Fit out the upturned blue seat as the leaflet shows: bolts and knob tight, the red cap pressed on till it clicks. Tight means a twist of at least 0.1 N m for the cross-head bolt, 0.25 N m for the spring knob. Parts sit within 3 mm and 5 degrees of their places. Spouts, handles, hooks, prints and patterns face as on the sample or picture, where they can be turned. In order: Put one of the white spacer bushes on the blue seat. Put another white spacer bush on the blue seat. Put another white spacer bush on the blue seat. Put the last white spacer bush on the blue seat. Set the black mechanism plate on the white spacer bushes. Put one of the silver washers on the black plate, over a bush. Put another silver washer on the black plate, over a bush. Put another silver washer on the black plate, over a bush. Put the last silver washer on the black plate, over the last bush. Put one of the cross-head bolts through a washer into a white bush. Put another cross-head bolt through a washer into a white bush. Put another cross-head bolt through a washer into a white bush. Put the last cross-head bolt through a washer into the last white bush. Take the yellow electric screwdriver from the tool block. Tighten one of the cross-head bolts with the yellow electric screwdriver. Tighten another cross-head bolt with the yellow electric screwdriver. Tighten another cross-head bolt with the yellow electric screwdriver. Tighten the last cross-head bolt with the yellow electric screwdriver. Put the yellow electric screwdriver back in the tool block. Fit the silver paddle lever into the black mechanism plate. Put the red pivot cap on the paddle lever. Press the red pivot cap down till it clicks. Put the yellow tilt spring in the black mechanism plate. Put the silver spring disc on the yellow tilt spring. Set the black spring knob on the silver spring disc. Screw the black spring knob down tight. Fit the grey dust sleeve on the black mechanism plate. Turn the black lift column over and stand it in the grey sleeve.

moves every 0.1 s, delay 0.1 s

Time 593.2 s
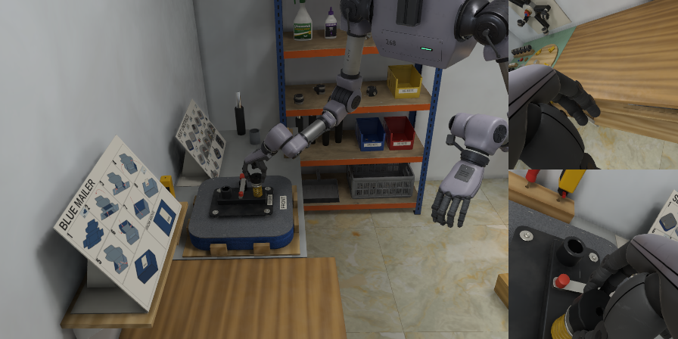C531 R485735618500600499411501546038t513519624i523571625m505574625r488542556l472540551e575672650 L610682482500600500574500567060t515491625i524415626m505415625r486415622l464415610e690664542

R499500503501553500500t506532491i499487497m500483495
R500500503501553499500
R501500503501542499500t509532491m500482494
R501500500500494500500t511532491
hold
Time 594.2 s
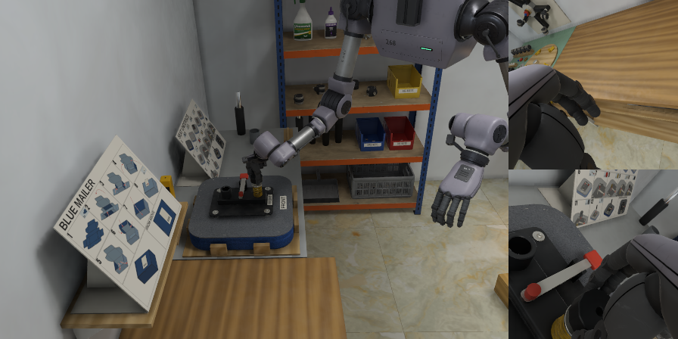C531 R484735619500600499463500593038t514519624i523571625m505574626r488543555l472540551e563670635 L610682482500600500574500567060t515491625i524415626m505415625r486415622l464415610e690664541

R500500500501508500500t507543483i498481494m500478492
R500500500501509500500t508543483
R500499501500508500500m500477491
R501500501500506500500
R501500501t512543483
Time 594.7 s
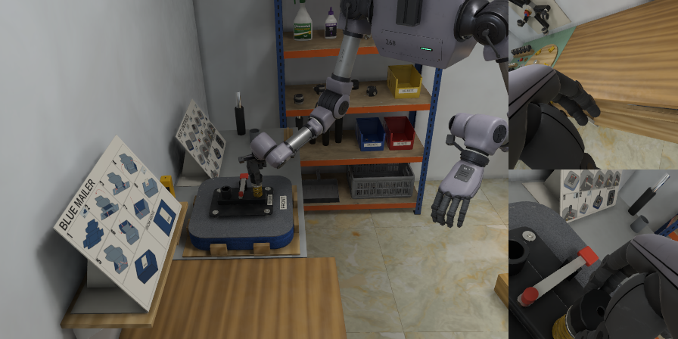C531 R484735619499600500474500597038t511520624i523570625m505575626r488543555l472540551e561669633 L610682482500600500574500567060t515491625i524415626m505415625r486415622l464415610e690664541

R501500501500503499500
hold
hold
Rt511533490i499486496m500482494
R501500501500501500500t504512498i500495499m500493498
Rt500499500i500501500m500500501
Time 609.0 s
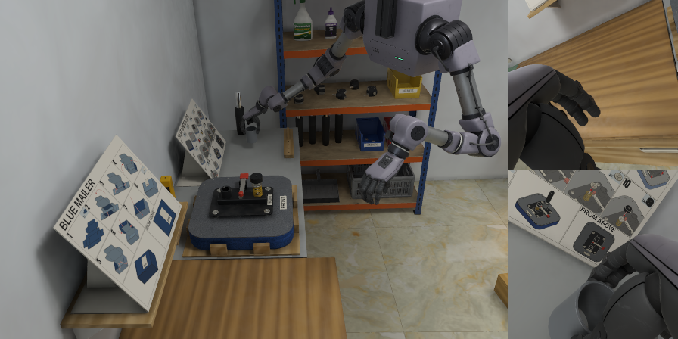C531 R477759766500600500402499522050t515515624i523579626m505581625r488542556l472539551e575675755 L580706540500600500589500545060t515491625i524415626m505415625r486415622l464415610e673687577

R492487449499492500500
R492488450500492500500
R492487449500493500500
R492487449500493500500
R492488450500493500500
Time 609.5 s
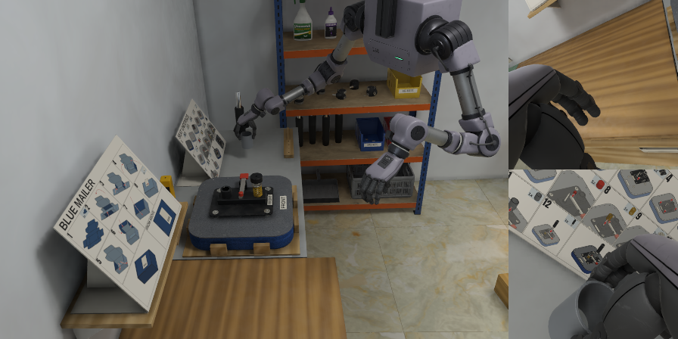C531 R472752738499600500400499508050t515515624i523579626m505581625r488542556l472539551e575681747 L580706540500600500589500545060t515491625i524415626m505415625r486415622l464415610e673687577

R492488450500493499500t503521496i499489498r500501500l500501500
R492487449499493499500
R492487450499493500500
R492488450500493500500
R492487449500492500500
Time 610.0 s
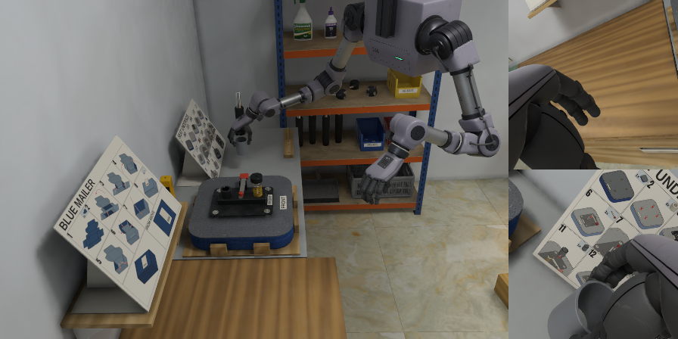C531 R468746712500600500400500496050t516515624i523579625m505581625r488543556l472540551e571688731 L580706540500600500589500545060t515491625i524415626m505415625r486415622l464415610e673687577

R492487450499493500500
R492487450500493500500
R492488448500493500500
R492487448500493500500
R493487450500493500500
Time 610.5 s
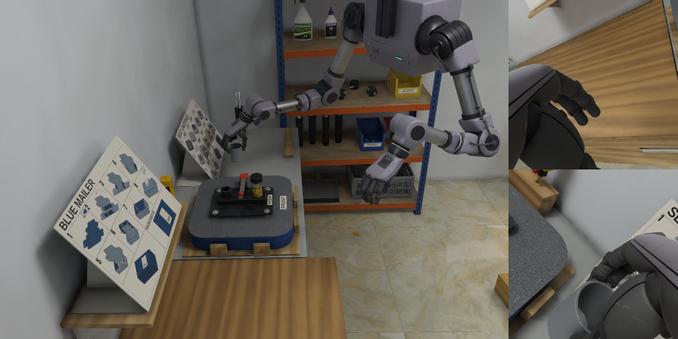C531 R462739684500600500402500482050t516515624i523579625m505581625r488543556l472540551e565690710 L580706540500600500589500545060t515491625i524415626m505415625r486415622l464415610e673687577

R492487450500493500500
R492487449500493500500
R492487449500493500500
R493488451500493500500
R492487449499493500500
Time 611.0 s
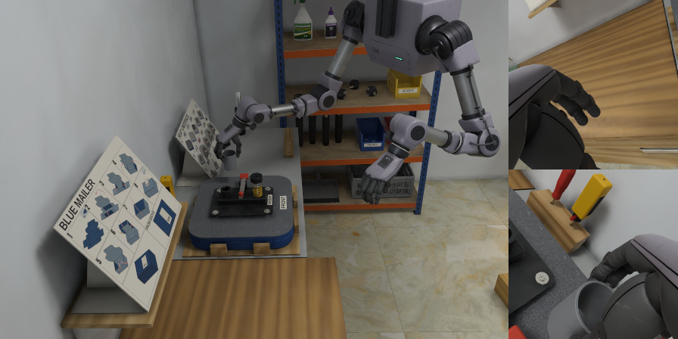C531 R458732657500600500405500469050t516515624i523579625m505581625r488543556l472540551e558686688 L580706540500600500589500545060t515491625i524415626m505415625r486415622l464415610e673687577

R492487451499493500500
R493488453500493500500
R494490456500494500500
R494493465500495501500t501521497
R496499477
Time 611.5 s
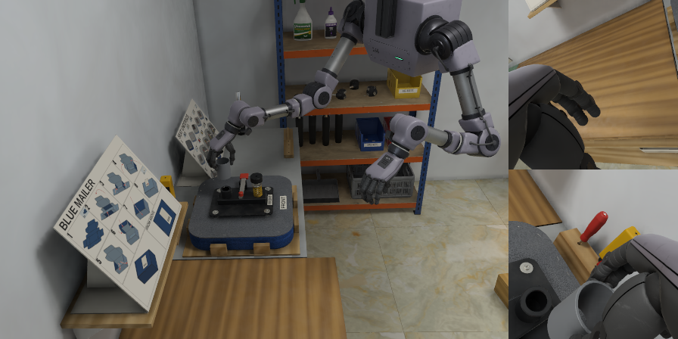C531 R453726633500600500409500458050t516515624i523579625m505581625r488543556l472540551e550675671 L580706540500600500589500545060t515491625i524415626m505415625r486415622l464415610e673687577

R499506490500499500500
R500509497
R500505500
hold
hold
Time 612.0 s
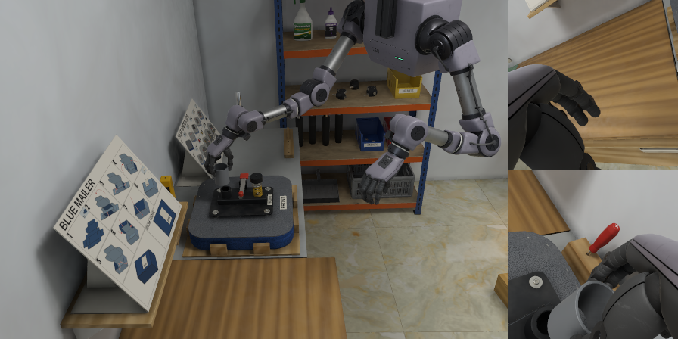C531 R452727625500600500411500455050t515514625i523578625m505581625r488543556l472540551e547671667 L580706540500600500589500545060t515491625i524415626m505415625r486415622l464415610e673687577

hold
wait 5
R502502497
R505505493
R507510490
R508514490
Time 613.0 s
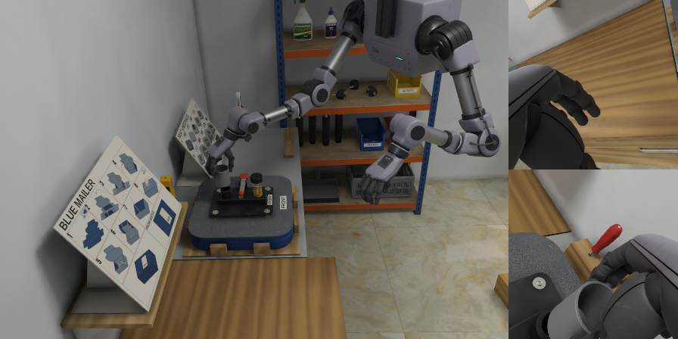C531 R453729623500600500411500455050t515514625i523578625m505581625r488543556l472540551e548672667 L580706540500600500589500545060t515491625i524415626m505415625r486415622l464415610e673687577

R506518493
R503521497
R500520500
R499518500
R500513500
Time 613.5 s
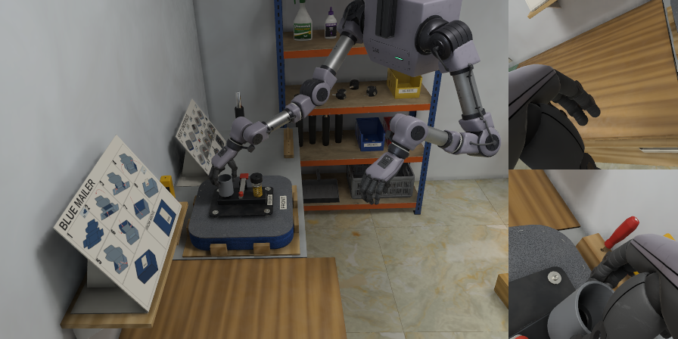C531 R455739621500600500411500455050t515514625i523578625m505581625r488543556l472540551e547670665 L580706540500600500589500545060t515491625i524415626m505415625r486415622l464415610e673687577

R500507500
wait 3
Rt501516497i500492499m500492498
Rt500505500i500497500m500497500
Rt500499500i500501500m500501500
hold
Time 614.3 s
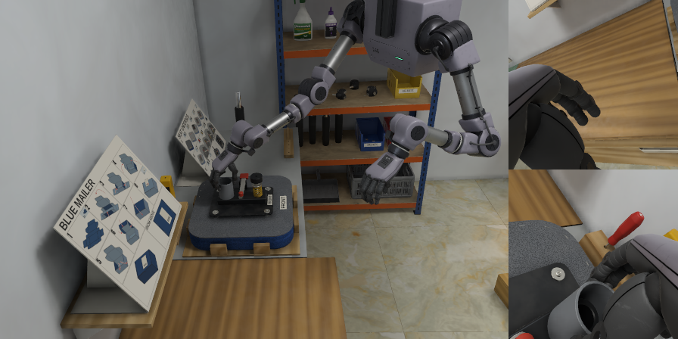C531 R455742621500600500411500455052t515513625i523579625m505581626r488543556l472540551e546669664 L580706540500600500589500545060t515491625i524415626m505415625r486415622l464415610e673687577

R500501500i500501500m500501500
Rt500499500i500501500m500501500
Rt500497500i500503500m500503500
Rt500493500i501507500m500507500r500499503l500499502
Rt500492500i501508500m500508500r500498506l500499504
Rm500505500r500497507l500499504
Rt500498500m500501500r500499505l500499505
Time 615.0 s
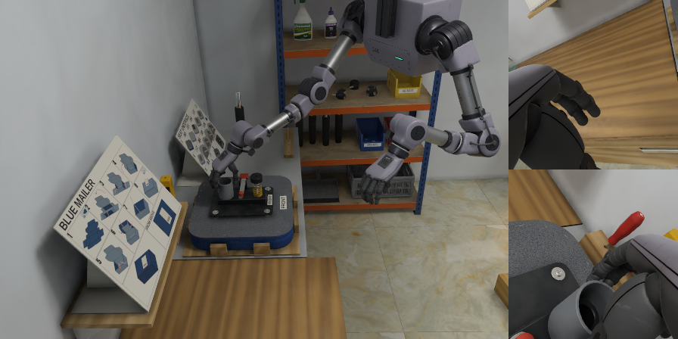C531 R455742621500600500411500455066t515506625i524586625m505588626r488542559l472539553e546669664 L580706540500600500589500545060t515491625i524415626m505415625r486415622l464415610e673687577

Rr500500504l500499504
Rl500499503
Rr500500502l500499502
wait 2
R500499500
R500495500
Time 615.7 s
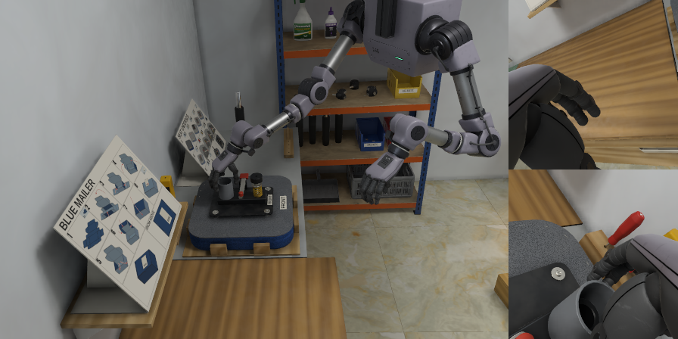C531 R455742621500600500411500455070t515504625i524589625m505590626r489540566l473538559e546669664 L580706540500600500589500545060t515491625i524415626m505415625r486415622l464415610e673687577

R500490500
R500483500
R500477500
R500478500
R500484499
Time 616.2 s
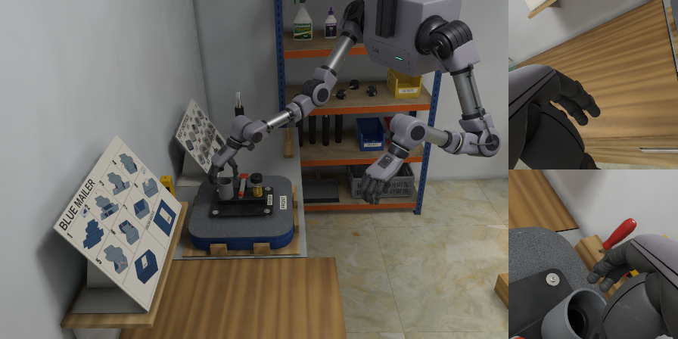C531 R455736621500600500411500455070t515504625i524589625m505590626r489540566l473538559e548671665 L580706540500600500589500545060t515491625i524415626m505415625r486415622l464415610e673687577

R500491499
R500497500
hold
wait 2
Rt500498500i500503501m500501500r500499501
Rt500493500i501508501m500505500r500498514l500498506
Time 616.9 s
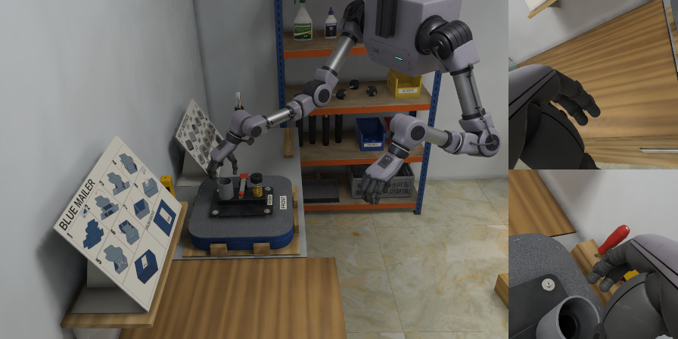C531 R455730621500600500411500455070t515504625i524589625m505590626r489540566l473538559e549672665 L580706540500600500589500545060t515491625i524415626m505415625r486415622l464415610e673687577

Rt500488499i501513499m500511500r500507537l500501527
Rt500486499i501512499m500514500r497544553l496525546
Ri501508498m500512499r495561541l489557539
Rr496552517l488559517
Rr498524501
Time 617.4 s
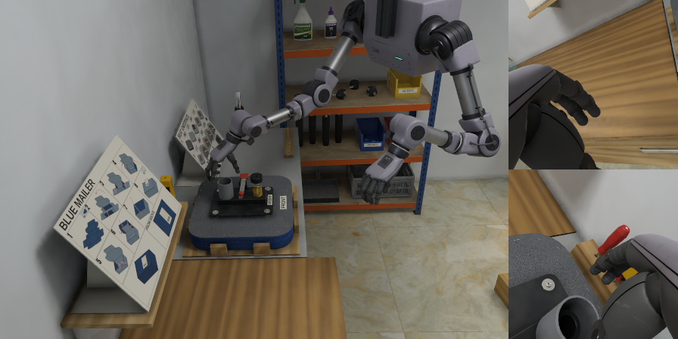C531 R455731621500600500411500455096t515489623i526604625m505604626r487575622l469561607e549672665 L580706540500600500589500545060t515491625i524415626m505415625r486415622l464415610e673687577

Rr499513498l496516494
hold
R502499504501500500500t500508501i499492501m500495500r500498499l500500501
R505496512503500501500t500509501i499491501m500494500r500496500l500498501
R509496524506501503500t500507501m500494501r500496500
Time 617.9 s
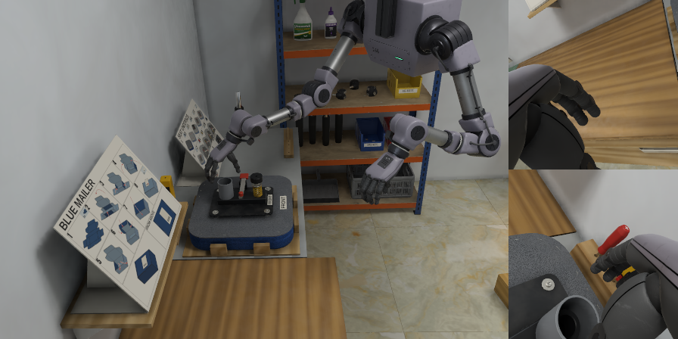C531 R455730621500600501411500455096t515490623i526603625m505606625r484604622l461601604e549672665 L580706540500600500589500545060t515491625i524415626m505415625r486415622l464415610e673687577

R512498534509501504500m500494500r500496500l500498501
R515500542511502504500m500495500l500498501
R517501547513502504500m500497500
R518501548513502504500
R518501549514502505500
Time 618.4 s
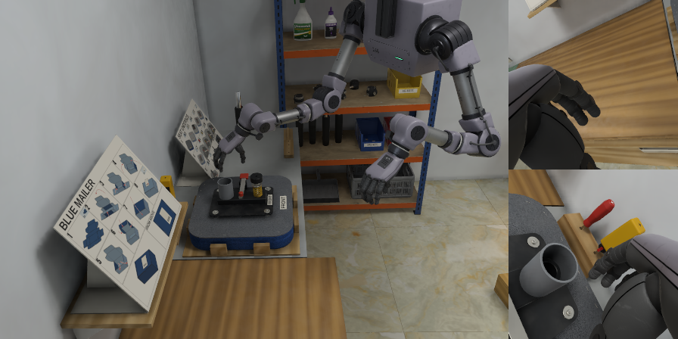C531 R461729638494599515410501457085t515497624i525596625m505597625r485597622l462596607e561683672 L580706540500600500589500545060t515491625i524415626m505415625r486415622l464415610e673687577

R518501549514502505500
R518502550514502505500
R518502550513502505500
R518501550513502505500
R518501549514502504500
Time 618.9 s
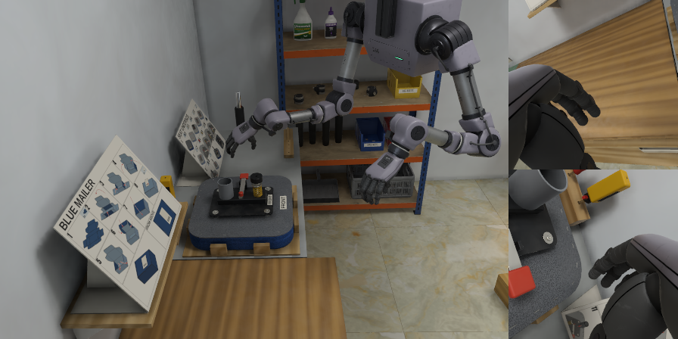C531 R472729668486590541408504461084t515497624i525596625m505597625r485597622l462595607e576692684 L580706540500600501589500545060t515491625i524415626m505415625r486415622l464415610e673687577

R518502549514502504500
R517501547513502505500
R515501542512501504500
R512501535510501503500
R509501529508501503500
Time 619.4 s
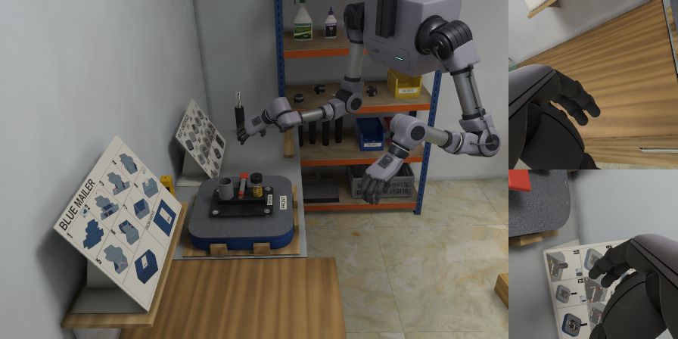C531 R482729691482578560406505465084t515497624i525596625m505597625r485597622l462595607e589696699 L580706541500600501589500545060t515491625i524415626m505415625r486415622l464415610e673687577

R507501519505501502500
R503501508
hold
hold
hold
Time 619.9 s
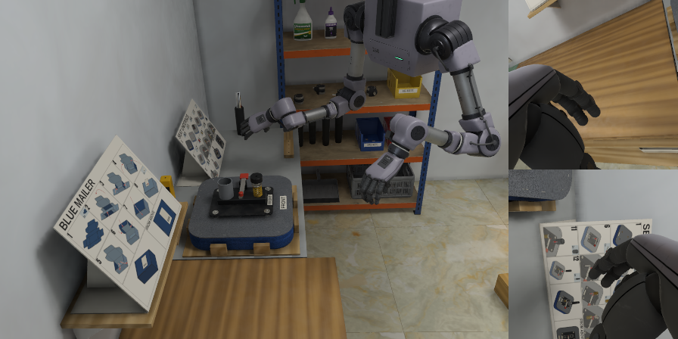C531 R485729702480571568406505467084t515497624i525596625m505597625r485597622l462595607e592696706 L580706540500600500589500545060t515491625i524415626m505415625r486415622l464415610e673687577

B499497502
B497488509
B494475519
B490461529
B487450536
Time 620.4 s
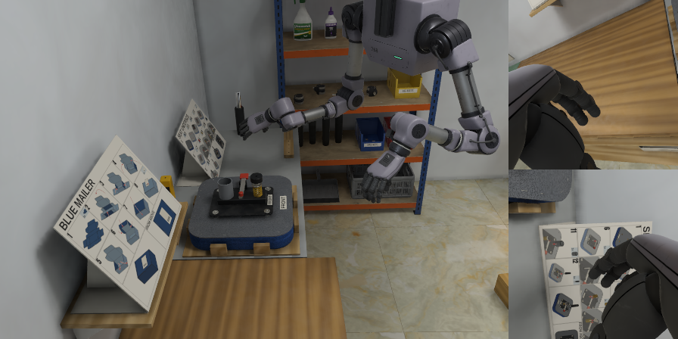C531 R483730703478571567407505464084t515497624i525596625m505597625r485597622l462595607e590696709 L582705543500600500588500547060t515491625i524415626m505415625r486415622l464415610e674687583

B486443541
B486439544
B486440543
B487445539
R501500498500500500500 B488452535
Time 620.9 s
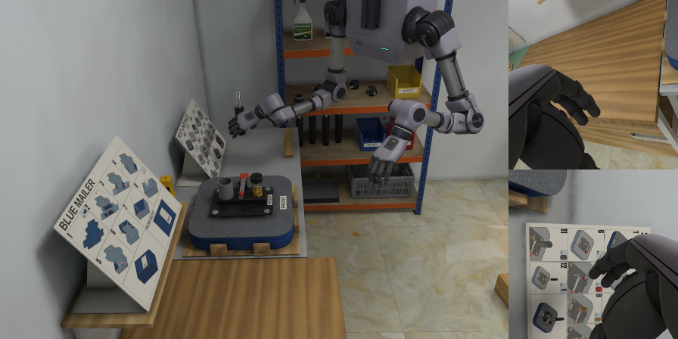C531 R470729711469571563413506451084t515497624i525596625m505597625r485597622l462595607e574696732 L591706568500600501580500560060t515491625i524415626m505415625r486415622l464415610e677687620

B491463528
B494475519
B497489509
hold
hold
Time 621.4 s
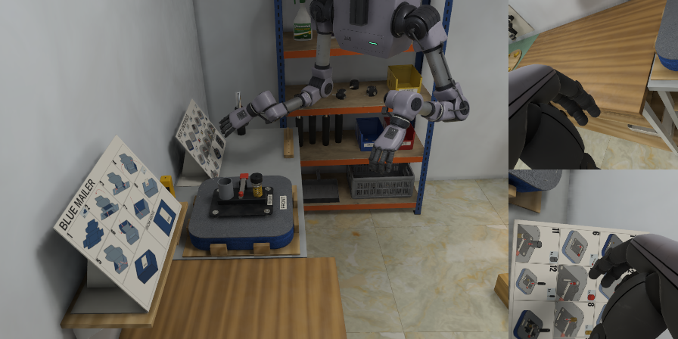C531 R461729714463570561418506443084t515497624i525596625m505597625r485597622l462595607e564696745 L595706583500600500574500567060t515491625i524415626m505415625r486415622l464415610e675687643

hold
hold
R500500501
hold
hold
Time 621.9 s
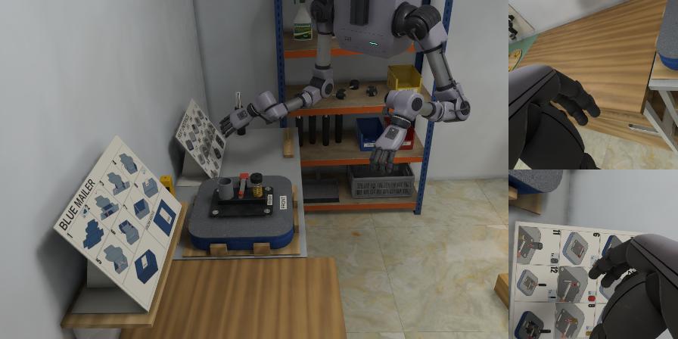C531 R462729713463571560418506443084t515497624i525596625m505597625r485597622l462595607e564696745 L595706582500600500574500567060t515491625i524415626m505415625r486415622l464415610e675687642

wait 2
R500504500e500504500 L500504500e500504500
R500511500e500511500 L500511500e500511500
R500519500e500518500 L500519500e500518501
R500525500e500521500 L500524500e499521503
R500526500e500521500 L500526500e499523503
